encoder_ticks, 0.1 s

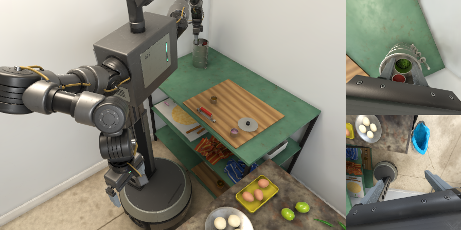R joints -11 123 9 117 -71 27 128, 372 -516 464, 0 0 -100, 0 -100 0, 110. L joints 52 113 -138 69 -8 35 91, -91 813 209, 0 -1 -100, -37 93 0, 43. Torso joints 925. Base. Camera 722 -780 1163, -40 60 -70, 85 52 -4
1928,3452,2156,3382,1239,2361,3502,110,2639,3335,479,2835,1962,2447,3078,43,925,0,0,2048

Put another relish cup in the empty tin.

1928,3452,2156,3382,1239,2360,3502,110,2696,3318,421,2815,1968,2437,3081,38,925,0,0,2048
